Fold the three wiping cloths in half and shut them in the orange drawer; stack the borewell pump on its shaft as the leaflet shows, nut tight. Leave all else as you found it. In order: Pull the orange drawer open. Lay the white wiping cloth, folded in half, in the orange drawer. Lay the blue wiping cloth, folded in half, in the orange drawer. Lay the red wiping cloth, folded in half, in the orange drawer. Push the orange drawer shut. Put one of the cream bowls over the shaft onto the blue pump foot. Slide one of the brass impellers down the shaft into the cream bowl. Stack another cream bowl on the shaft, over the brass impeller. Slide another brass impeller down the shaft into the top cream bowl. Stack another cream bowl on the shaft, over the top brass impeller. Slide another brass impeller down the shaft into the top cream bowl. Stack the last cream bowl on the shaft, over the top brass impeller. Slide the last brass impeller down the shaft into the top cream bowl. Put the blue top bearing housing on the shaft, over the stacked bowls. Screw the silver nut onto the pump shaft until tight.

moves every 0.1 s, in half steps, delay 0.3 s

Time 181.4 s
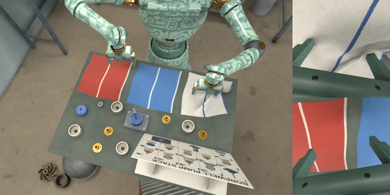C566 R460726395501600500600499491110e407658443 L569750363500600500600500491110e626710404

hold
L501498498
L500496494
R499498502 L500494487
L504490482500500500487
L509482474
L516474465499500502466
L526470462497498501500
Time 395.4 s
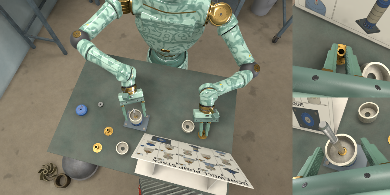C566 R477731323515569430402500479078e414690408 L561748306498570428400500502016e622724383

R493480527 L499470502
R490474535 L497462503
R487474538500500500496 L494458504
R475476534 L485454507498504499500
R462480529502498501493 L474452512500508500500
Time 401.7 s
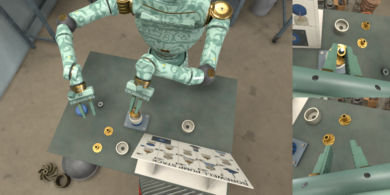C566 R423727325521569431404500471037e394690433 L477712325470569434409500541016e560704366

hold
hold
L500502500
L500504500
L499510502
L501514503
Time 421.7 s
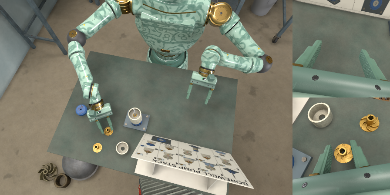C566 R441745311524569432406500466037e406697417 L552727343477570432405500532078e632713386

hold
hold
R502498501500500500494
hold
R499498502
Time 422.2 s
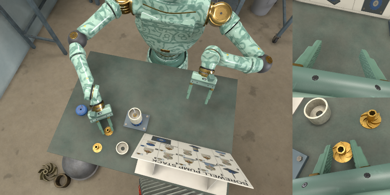C566 R441749311524569432406500466037e407699416 L552727343477570432405500532078e632713386

hold
hold
R500498500500500500487
hold
hold
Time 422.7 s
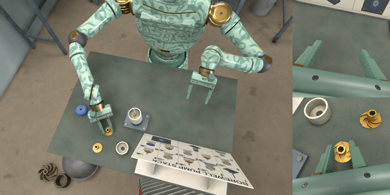C566 R441749311524569432406500466031e406699416 L552727343477570432405500532078e632713386

R501498503500500500490
hold
R500498500
R500498500500500500492
R500498500500500500492
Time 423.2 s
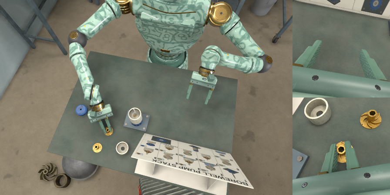C566 R441748311524570432406500466016e407699416 L552727343477570432405500532078e632713386

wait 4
R501494503
R501486503
R499474502
R499464502
R503454503
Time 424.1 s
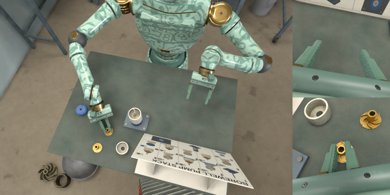C566 R441748311524570432406500466016e407699416 L552727343477570432405500532078e632713386

R505446504
R508438507500504500500
R514432509500506500500
R519424513499508502500
R523422514499510502500
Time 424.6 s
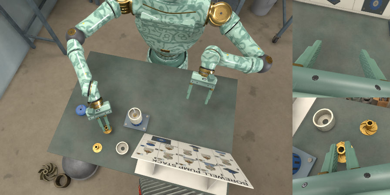C566 R441738311524569432406500467016e405694417 L552727343477570432405500532078e632713386

R524420515500510500500
R528422516500508500500
R536430517500508500500
R545440518502506501500
R555454519502504501500e519460488
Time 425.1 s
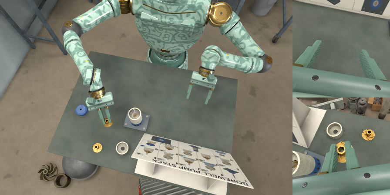C566 R447717315518569430403500474016e405683417 L552727343477570432405500532078e632713386

R565466521500504500500
R571476521
R571484521
R562490518
R548494513
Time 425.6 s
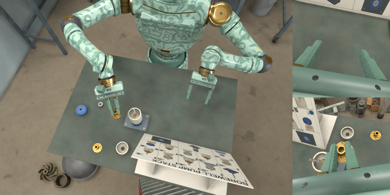C566 R460702319514570430402500480016e409673415 L552727343477570432405500532078e632713386

R535500510
R521504507
R511504504
R506502502
R504502501
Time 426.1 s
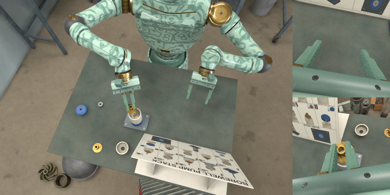C566 R475700323514570430402500480016e415670410 L552727343477570432405500532078e632713386

R501502503
R499504502
R499508502
R500512500
R500514500
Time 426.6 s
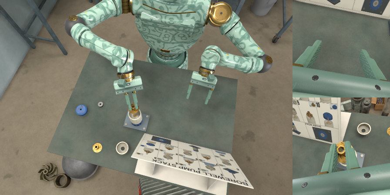C566 R477701323514570430402500480016e416670409 L552727343477570432405499532078e632713386

R501514503
R501514503
R500514500
R500514500
R499512502
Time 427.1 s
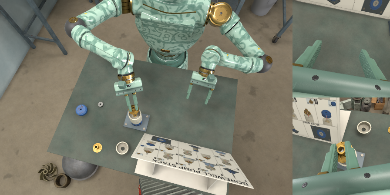C566 R477705323514570430402500480016e415672409 L552727343477570432405499532078e632713386

R499510502
R499506502
R499504502
hold
hold
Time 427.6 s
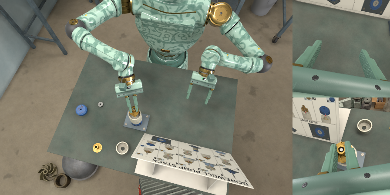C566 R477709323514570430402500480016e415674409 L552727343477570432405500532078e632713386

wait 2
R502500501
R502502501
hold
R499504502
R499506502
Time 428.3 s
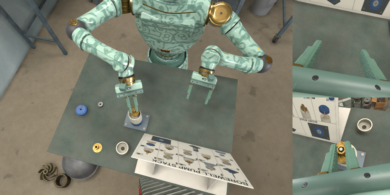C566 R477710323514570430402500480016e415675409 L552727343477570432405500532078e632713386

R501506503
R502504501
R500504500
R499504502
R499504502
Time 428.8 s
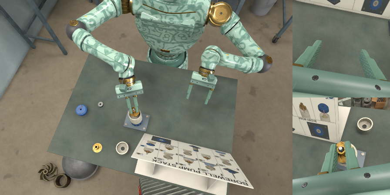C566 R477712323514570430402500480016e415675409 L552727343477570432405499532078e632713386

hold
hold
R501500503
hold
hold
hold
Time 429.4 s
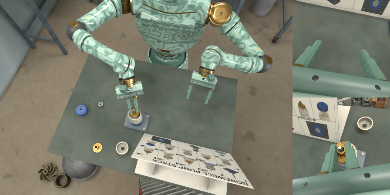C566 R477713323514570430402500480016e415676409 L552727343477570432405499532078e632713386

R500500500
R500504500
R499508502
R501512503
R502516501
R500518500
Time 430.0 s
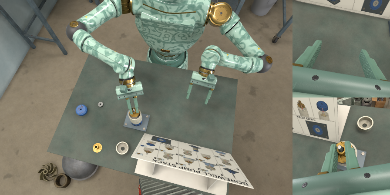C566 R477714323514570430402500480016e415677409 L552727343477570432405500532078e632713386

R500518500
R502518501
R502514501
R500512500
R500510500
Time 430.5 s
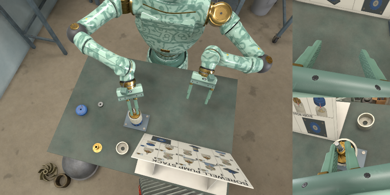C566 R477719323514570430402500480016e415679408 L552727343477570432405500532078e632713386

R500508500
R502504501
R502504501
R502504501
R500504500
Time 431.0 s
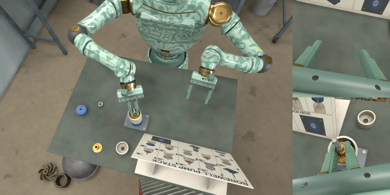C566 R477722323514570430402500480016e414681408 L552727343477570432405500532078e632713386

R500504500
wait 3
R500502500
hold
R500500500500500500510
hold
R500500500500500500506
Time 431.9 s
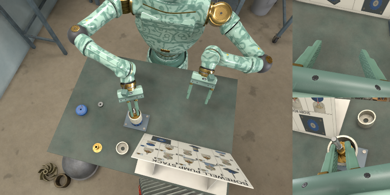C566 R477723323514569429402500480016e414682408 L552727343477570432405500532078e632713386

hold
hold
R501494503
R501492503
R499486504
R498482506e499482504
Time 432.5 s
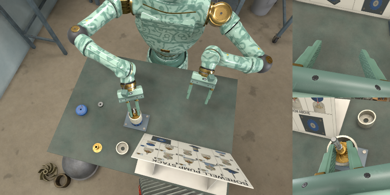C566 R477723323514569429402500480023e414682408 L552727343477570432405499532078e632713386

R498478512
R497478520500500500504
R494478530
R489478537500500500505
R481480536500496500500
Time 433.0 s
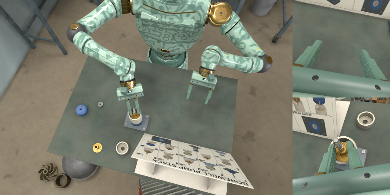C566 R477719325514569429402500480023e414679409 L552727343477570432405500532078e632713386

R472484532502494501508
R457488525502490501500
R446492515500484500510
R436500501500480500500
R433508485500478500511
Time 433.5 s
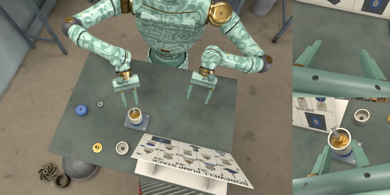C566 R473714333516569430403500478040e407676416 L552727343477570432405499532078e632713386

R440512471500476500500
R448518456500474500510
R458524445500474500500
R466526439500476500506
R478528437498480499500
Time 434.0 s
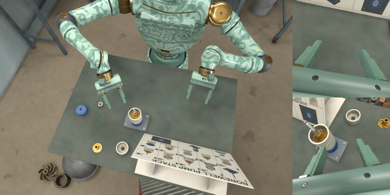C566 R456715332529570434408500460061e398681426 L552727343477570432405499532078e632713386

R491528442498486499500
R507528445500490500500
R519528447
R526530450
R530528451497500501500
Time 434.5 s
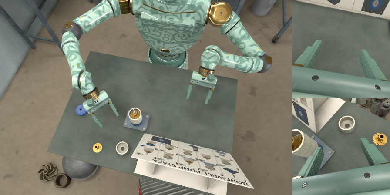C566 R447722315542569441418500442077e405687417 L552727343477570432405500532078e632713386

R532530452
R532528452
R530528456
R527528461500500500500
R521528469
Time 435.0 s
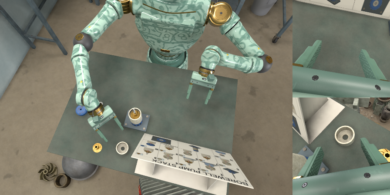C566 R453731301543569442420500440077e419692404 L552727343477570432405500532078e632713386

R519528477
R514526484
R510522489
R506514494
R506508496
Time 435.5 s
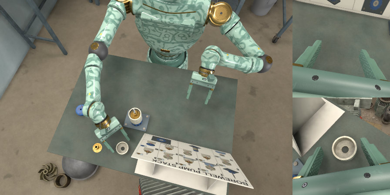C566 R459739292544569443420500440077e437696395 L552727343477570432405500532078e632713386

R503504499
hold
hold
hold
R500502500500502500500
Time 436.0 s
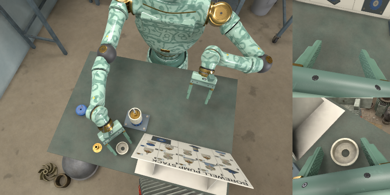C566 R461743290543570443420500440077e446697393 L552727343477570432405500532078e632713386

R500506500500506500500
R498510499500508500500
R496514501500510500500
R497516501500512500500
R496516501500512500500
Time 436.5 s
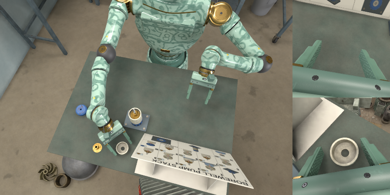C566 R461744289542570442419500442077e444698393 L552727343477570432405499532078e632713386

R498512499500508500500
R500508500500504500500
hold
hold
hold
